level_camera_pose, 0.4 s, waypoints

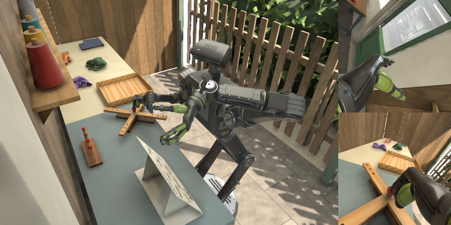R -274 1032 1436, -44 89 10, -34 -27 90, 0, tips 21 45 80, 18 48 124, 6 43 74, -10 40 66, -22 39 60. L -41 502 610, -97 2 -22, -22 -33 92, 96, tips 15 12 123, 21 -106 124, 4 -106 125, -13 -107 122, -28 -104 102. Base. Camera 1151, -2 60 80, 100 2 0
R431758609456589510466473590000t500500500i500500500m500500500r500500500l500500500 L490625402403502478478467592096t500500500i500500500m500500500r500500500l500500500 B500500500

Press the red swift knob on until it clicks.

R432761609457590510466474590000t500501500i499500500 L490626402403502478478468592096
